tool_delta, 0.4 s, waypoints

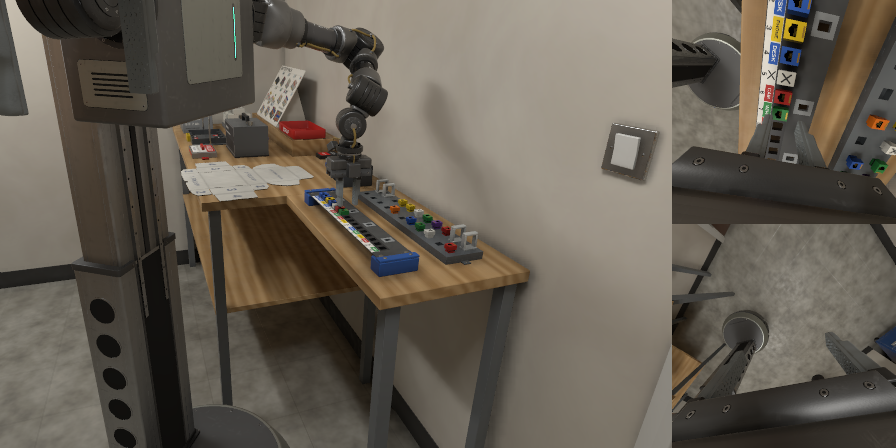R -161 32 310, 0 100 0, -24 0 -97, 110. L 44 405 1185, 0 100 0, 95 0 32, 32. Base. Camera 479, 1 37 93, 100 -3 0

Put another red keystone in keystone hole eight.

R501500500 L451565499498507552500 B500500500
